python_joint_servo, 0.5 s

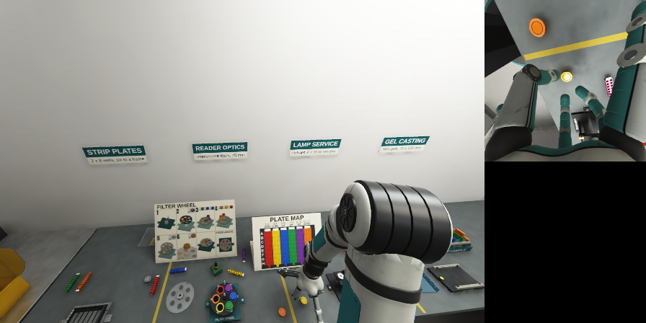R joints 20 17 140 1 23 45, 375 -109 923, 0 1 -100, 41 -91 -1, 38, tips 0 -27 147, 113 -37 129, 16 22 147, -16 22 147, -111 -36 131. Torso joints 738. Base. Head -6 27. Camera 32 177 1714, 89 -9 -45, -10 -100 0
arm.servo_j([0.342, 0.292, 2.447, 0.025, 0.408, 0.787])
arm.gripper.move(0.038)
arm.move_thumb(0.000, -0.027, 0.147)
arm.move_index(0.113, -0.037, 0.129)
arm.move_middle(0.016, 0.022, 0.147)
arm.move_ring(-0.016, 0.022, 0.147)
arm.move_little(-0.111, -0.036, 0.131)
torso.move(0.738)
base.move(0.000, 0.000, 0.000)
head.move(-0.097, 0.469)

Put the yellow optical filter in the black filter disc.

arm.servo_j([0.363, 0.329, 2.440, 0.004, 0.375, 0.785])
arm.move_thumb(0.000, -0.026, 0.147)
arm.move_middle(0.016, 0.021, 0.147)
arm.move_ring(-0.016, 0.021, 0.147)
arm.move_little(-0.113, -0.037, 0.129)
